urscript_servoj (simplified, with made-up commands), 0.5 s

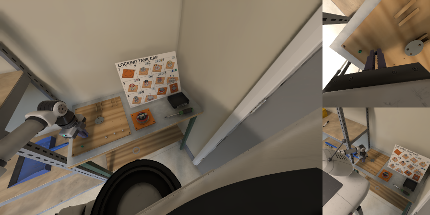R joints -83 98 98 108 85 79 -87, 655 240 844, 0 0 -100, 89 -45 0, 8. Torso joints 601. Base. Camera 240 -32 1389, 59 -27 -76, -41 -91 0
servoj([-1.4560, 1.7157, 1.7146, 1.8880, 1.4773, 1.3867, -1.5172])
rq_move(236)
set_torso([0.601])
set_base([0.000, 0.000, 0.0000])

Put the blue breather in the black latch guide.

servoj([-1.3762, 1.7634, 1.6370, 1.9941, 1.4248, 1.4289, -1.6936])
rq_move(255)
